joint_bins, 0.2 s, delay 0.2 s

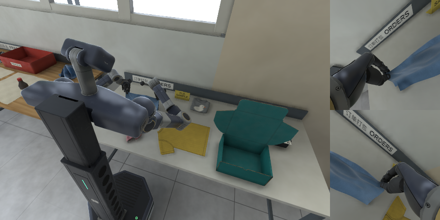R joints 30 61 -69 95 31 -86 49, 563 -106 118, 1 0 -100, 100 0 1, 0, tips 17 41 125, 20 53 126, 8 50 126, -12 47 121, -28 49 109. L joints 36 53 -61 98 28 -88 37, 556 157 116, 0 0 -100, -100 0 0, 0, tips 17 -36 125, 22 -51 126, 8 -50 126, -13 -47 122, -28 -49 109. Torso joints 544. Base. Camera -417 -473 923, 72 22 -66, 33 -94 4

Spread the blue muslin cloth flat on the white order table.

129 131 134 144 133 111 133 0 128 128 128 128 128 128 128 128 128 128 128 128 128 128 128 129 131 133 143 133 112 132 0 128 128 128 128 128 128 128 128 128 128 128 128 128 128 128 128 128 128 128
